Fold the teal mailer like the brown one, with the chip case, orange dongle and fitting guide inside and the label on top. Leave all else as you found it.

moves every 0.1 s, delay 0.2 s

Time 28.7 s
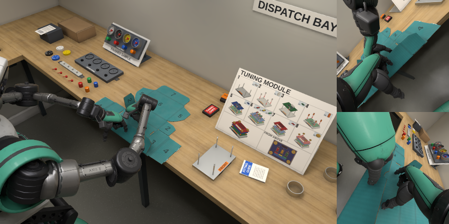C543 R461749497501600500435501576069t516490622i515606623m506544574r490540566l478539560e464700399 L443742474498600497419497441066t515513623i515407626m506457574r490459566l478461560e348705498

Rt502501501 L501508504
Rt499502501i501498501 L501509504
Rt503501501i501497501 L501510504
Ri501495502 Li499492498
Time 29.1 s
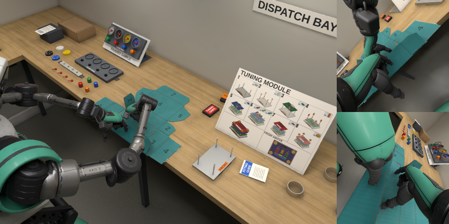C543 R461749497501600500435501576070t516490622i515606623m506544574r490540566l478539560e464700399 L443742474498600498419497441066t515513623i515407626m506457574r490459566l478461560e348705498

Rt503501500i501493502
Rt501502500i501492502 Li500491498
Rt503502501i501491503
Rt502502501i501490503 Li501492499
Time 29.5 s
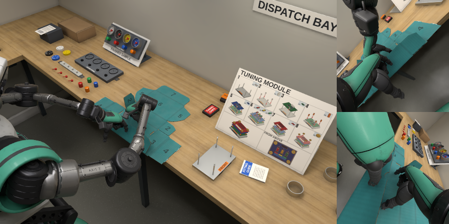C543 R461749497501600500435500576070t516490622i515605623m506544574r490540566l478539560e464700399 L443743473499600498419498441066t515513623i515407626m506457574r490459566l478461560e348705498

Ri501489503
Rt500503501i501488503
Rt503502501i501488503
Li501491498
Rt502503501
Rt503503500 Li501490497
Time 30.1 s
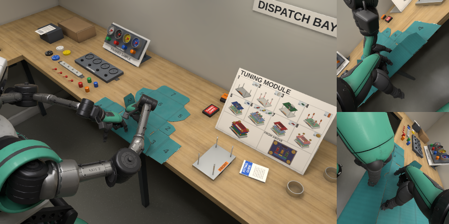C543 R461749497500600501435499576069t516488623i515602625m506544574r490540566l478539560e464700399 L443743473499600498419498441066t515513623i515407626m506457574r490459566l478461560e347705498

hold
Li501489497
Ri502490502 L501509504i501490498
Rt503503501
Rt501503501 Li501491499
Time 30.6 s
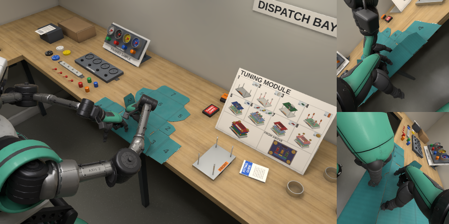C543 R461749498500600501435499576069t516489622i515602625m506544574r490540566l478539560e464700399 L443743474499600498419498441066t515513623i516406625m506457574r490459566l478461560e347706498

Rt503503501 Li501492499
Rt502503501
Rt500503501
Rt503503501
Rt502503501
Rt501503501
Rt503503501
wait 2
Rt502503501
Rt503503500i501490502
hold
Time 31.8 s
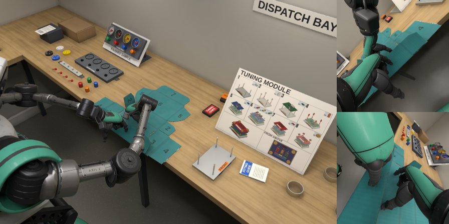C543 R461749497500600501435499576068t516489622i516601625m506544574r490540566l478539560e464700399 L443743474499600498419498441066t515513623i516406626m506457574r490459566l478461560e347706498

Rt503503501
Rt501503501
Rt502503501
hold
Rt501503501
Rt502503501
Rt501503501
Rt503503501
Rt502503500i501491502
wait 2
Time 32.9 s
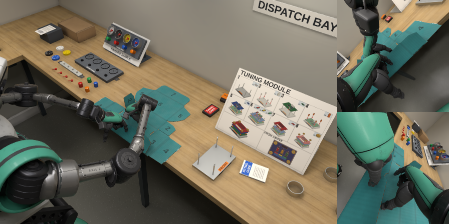C543 R461749497500600501435499576068t517489622i516601625m506544574r490540566l478539560e464700399 L443743474499600498419498441066t515513623i516406626m506457574r490459566l478461560e347706498

Ri500490502
Rt500502501 Li501491498
Rt503502501
Rt502502501
Rt500503501
Rt503502501i501491502 Li501492499
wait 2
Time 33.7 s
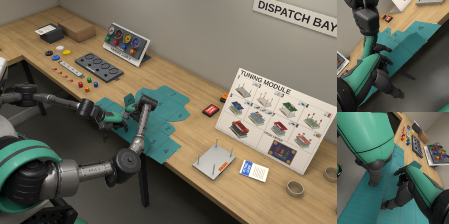C543 R461749497500600501435499576068t516489622i515600625m506544574r490540566l478539560e464700399 L443743474499600498419498441066t515513623i516406626m506457574r490459566l478461560e347706498

Rt502503500
Rt503503500 Li501491498
Rt502503500 Li501490497
Rt503502501
Rt501502501 Li501489497
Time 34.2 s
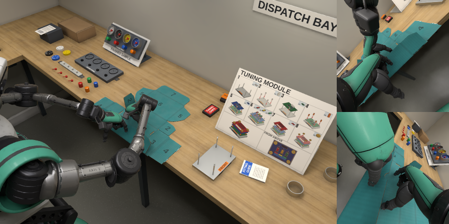C543 R461749497500600501435499576067t517490622i515601625m506544574r490540566l478539560e464700399 L443743474499600498419498441066t515513623i516407626m506457574r490459566l478461560e347706498

Rt502502501 Li501490498
Ri501491502
hold
Li501492499
Rt503502500
Rt504502500
Rt505502500
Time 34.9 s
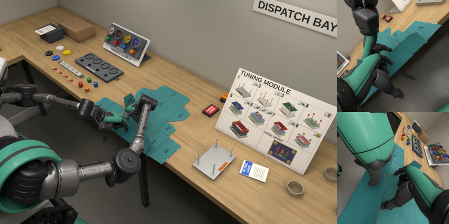C543 R461749497501600501435500576068t517489622i515601625m506544574r490540566l478539560e464700399 L443743474499600498419498441066t515513623i516406626m506457574r490459566l478461560e347706498

Rt505503501
Rt504502501 Li501491498
Rt502503501 Li501490498
Rt501503500
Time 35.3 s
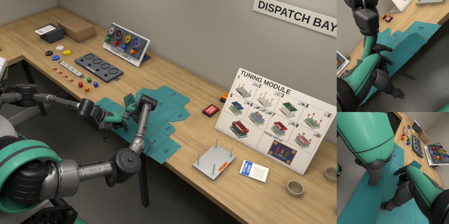C543 R461749497500600501435500576068t518489622i516600625m506544574r490540566l478539560e464700399 L443743474499600498419498441066t515513623i516407626m506457574r490459566l478461560e347706498

hold
Rt501503500 Li501489497
Rt502503501
Rt501503501 Li501488497
hold
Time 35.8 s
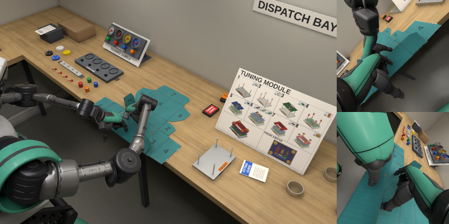C543 R461749497500600501435500576068t517489622i515600625m506544574r490540566l478539560e464700399 L443743474499600498419498441066t515513623i516406626m506457574r490459566l478461560e347706498

L501508504
L501504504
L500499502500499502500
L495496495503499498500i500489497
L489494488506499493500
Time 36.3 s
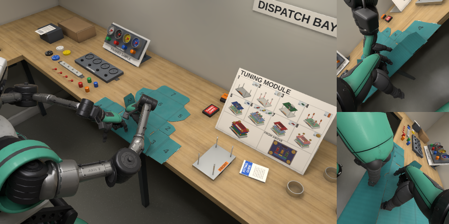C543 R461749497500600501435500576067t518490622i515600625m506544574r490540566l478539560e464700399 L443743473498600498419497441067t515513623i516405626m506457574r490459566l478461560e347705498

L484498482507499491500
Rt499502500 L482502480506499492500i499498499e488505499
L484505482503500496500i499500500
L488506485
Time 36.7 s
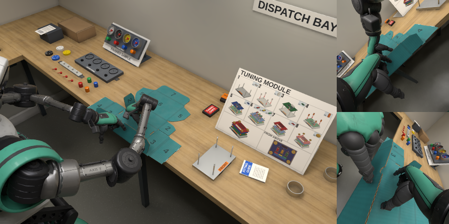C543 R461749497500600501435500576067t518490622i516600625m506544574r490540566l478539560e464700399 L438740468508599506420510440072t515512623i516395624m506457574r490459566l478461560e343707498

Ri500491502 L491506489i500500501
Rt499503501 L494504492i500499500
hold
hold
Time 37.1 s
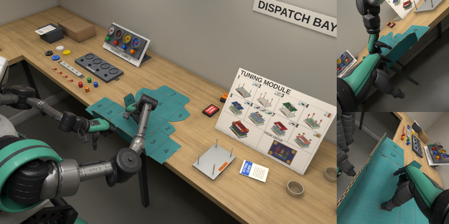C543 R461749497500600501435499576067t518489622i516600625m506544574r490540566l478539560e464700399 L433742463510599508421513441071t515512623i515395624m506457574r490459566l478461560e341709497

hold
Rt499503500
Rt498503500
hold
Ri500492502
L502499502502500498500
